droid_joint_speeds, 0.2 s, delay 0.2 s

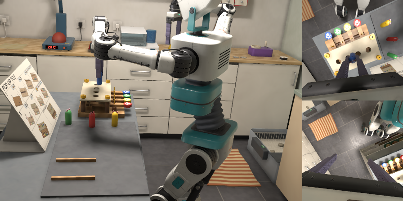R joints -9 118 35 107 -56 103 -148, 346 -372 312, 0 0 -100, 0 100 0, 128. L joints 96 21 -82 75 -87 102 -106, 526 104 180, -1 1 -100, -33 95 1, 27. Torso joints 340. Base. Camera -463 1535 693, 41 -84 -35, -89 -46 7

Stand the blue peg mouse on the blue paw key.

[0.00, 0.00, 0.00, 0.00, 0.00, 0.00, 0.00, 0.00, -0.02, -0.68, -0.09, -1.08, -0.11, -0.12, -0.51, 1.00, 0.000, 0.000, 0.000, 0.00]
